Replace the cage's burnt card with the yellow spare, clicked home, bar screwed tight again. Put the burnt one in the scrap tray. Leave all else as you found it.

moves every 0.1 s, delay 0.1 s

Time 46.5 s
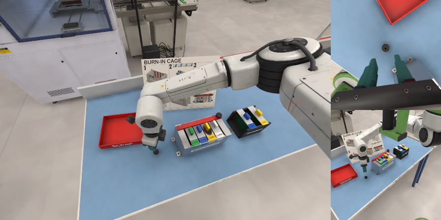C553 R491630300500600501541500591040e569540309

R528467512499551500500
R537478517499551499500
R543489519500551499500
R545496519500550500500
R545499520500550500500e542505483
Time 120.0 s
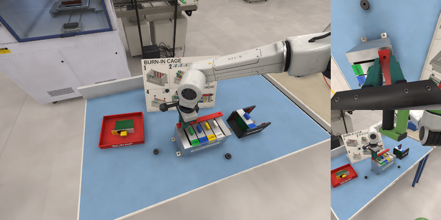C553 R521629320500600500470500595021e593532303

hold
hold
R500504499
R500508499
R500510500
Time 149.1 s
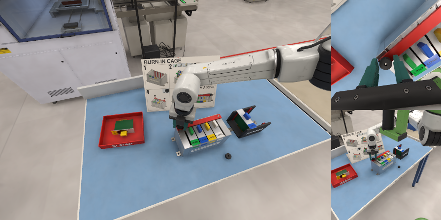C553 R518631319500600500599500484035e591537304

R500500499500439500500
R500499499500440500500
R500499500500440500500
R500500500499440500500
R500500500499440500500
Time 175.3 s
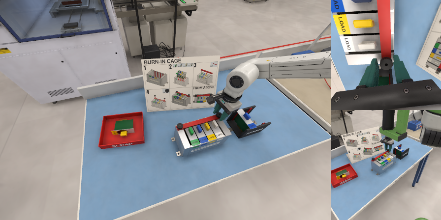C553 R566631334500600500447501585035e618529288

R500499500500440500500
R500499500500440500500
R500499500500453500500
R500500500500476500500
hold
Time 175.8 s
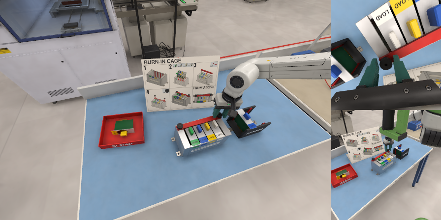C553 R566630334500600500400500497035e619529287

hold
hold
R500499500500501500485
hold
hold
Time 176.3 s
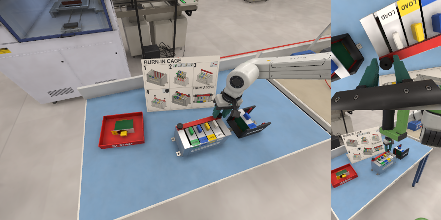C553 R566631334500600500400500491035e619529287

hold
hold
hold
hold
hold
R500500500500513500491
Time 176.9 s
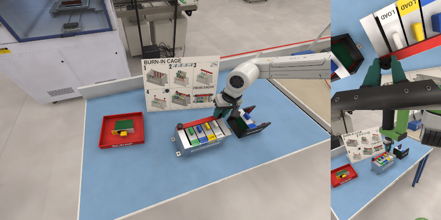C553 R566631334500600500400500491026e619529287

R500500500500537500500
R500500500500554500500
R500500500500559500500
R500500500500560500500
R500500500500561500500
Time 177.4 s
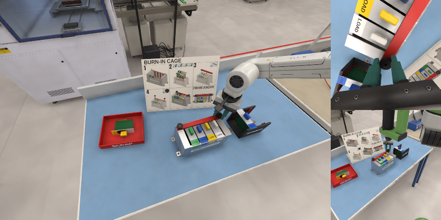C553 R566631334500600500432500573026e618529288

R500500500500561500500
R500500500500560500500
R500500500500560500500
R500500500500561500500
R500500500501561500500
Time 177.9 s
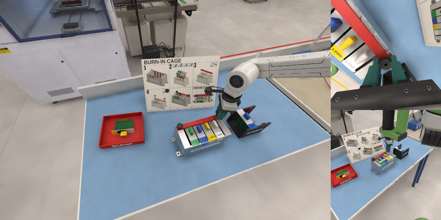C553 R566631334500600500536500593026e618527288

R500500500501560500500e501500499
R500500500500560500500
R500500500500561500500
R500500500500561500500
R500500500500560500500
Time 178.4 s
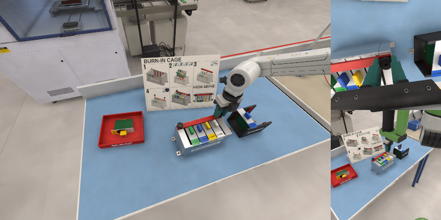C553 R564627336500600500598500519026e616523289

R500500500500560500500
R500500500500561500500
R500500500500561500500
R500500500500560500500
R500500500500560500500
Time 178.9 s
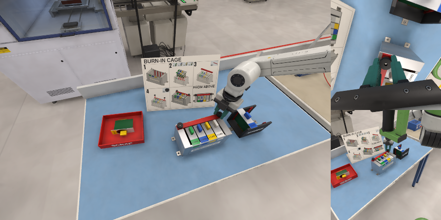C553 R564627336500600500551500414026e614520291

R500500500500561500500e498497502
R500500500500561500500
R500500500500561500500
R500500500500547500500
R500500500500523500500
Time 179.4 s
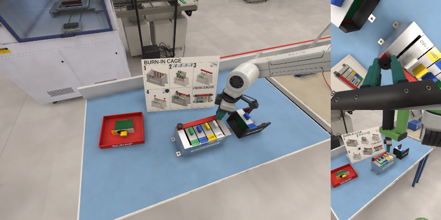C553 R566631334500600500457500410026e615522290

hold
R500500500500501500500
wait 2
R500500500500500500510
R500500500500500500509
hold
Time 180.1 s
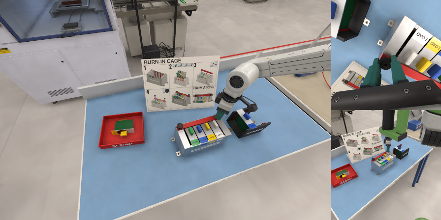C553 R566631334500600500447500415026e614521291

hold
hold
hold
R500499499500486500500
R500500499500463500500
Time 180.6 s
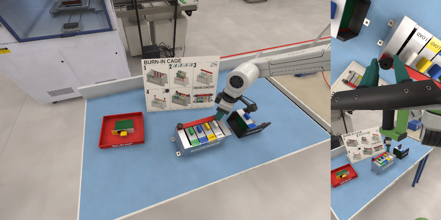C553 R566631334500600500454500411035e614521290

R500500500500446500500
R500500500500441500500
R500500499500440500500
R500500499500439500500
R500499500500439500500
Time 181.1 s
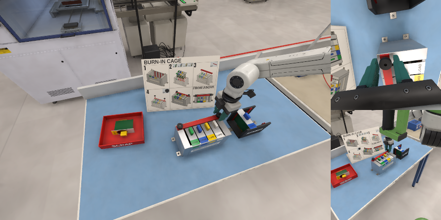C553 R566631334500600500545500410035e616524289

R500499500500440500500
R500500500500440500500
R500500500500439500500
R500500500500439500500
R500499500500440500500
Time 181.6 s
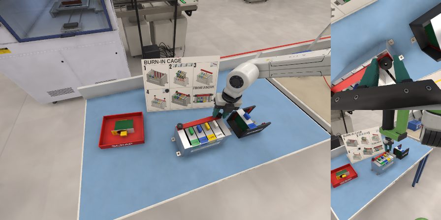C553 R566631334500600500599500512035e617526289

R500499500500440500500
R500500500500440500500
R500500500500439500500
R500500500500439501500
R500500499500440501500
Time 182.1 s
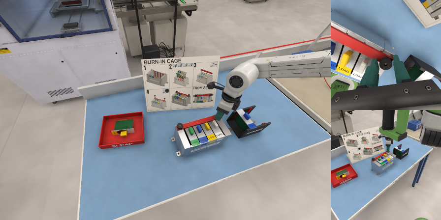C553 R566631334500600500543500590035e618528288

R500500499500440500500
R500499499500439500500
R500499500500439500500
R500500500500440500500
R500500500500440500500
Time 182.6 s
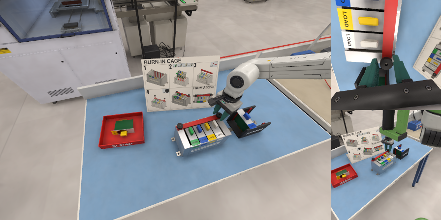C553 R566631334500600500438500578035e618529287

R500499500500440500500
R500499500500439500500
R500500500500453500500
R500500500500477500500
hold
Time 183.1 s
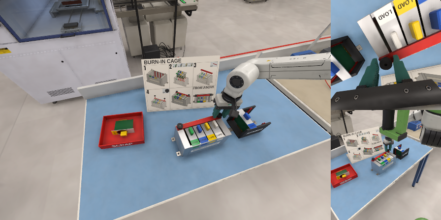C553 R566631334500600500400500492035e619530287

R500500499500499500500
hold
hold
R500500500500501500486
hold
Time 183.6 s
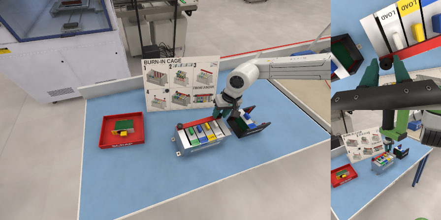C553 R566631334500600500400500491035e619530287

R500499500500500500500
hold
hold
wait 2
R500500500500500500491
R500500500500513500500
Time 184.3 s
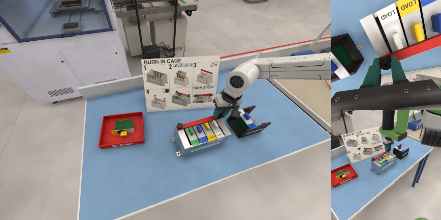C553 R566631334500600500400500491026e619530287

R500500500500537500500
R500500500500554500500
R500500500500560500500
R500500500500560500500
R500500500500560500500
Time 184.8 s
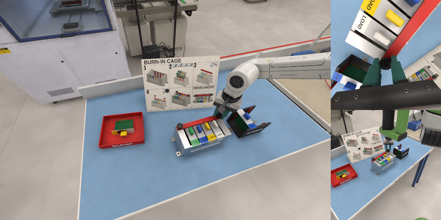C553 R566631334500600500424500565026e618529287

R500500500500561500500
R500500500500561500500
R500500500500560500500
R500500500500560500500
R500500500500561500500
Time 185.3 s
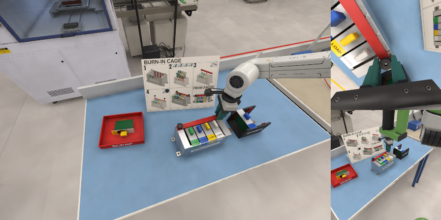C553 R566631334500600500525500597026e618528288

R500500500500561500500
R500500500500561500500
R500500500500560500500
R500500499500560500500
R500500499500561500500e500500500
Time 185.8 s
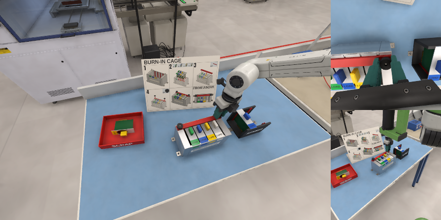C553 R566631334500600500598500520026e617526289

R500500499500561500500
R500500499500560500500
R500500500500560500500
R500500500500561500500
R500500500500561500500
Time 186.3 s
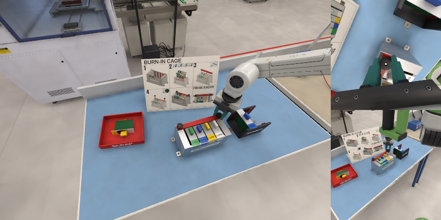C553 R566631334500600500570500428026e616525289

R500500500500560500500
R500500500500560500500
R500500500500561500500
R500500500500548500500
R500500500500524500500
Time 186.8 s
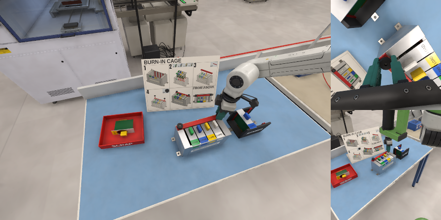C553 R566631334500600500466500406026e615522290

hold
hold
R500500500500499500510
R500500500500499500509
R500500500500500500500
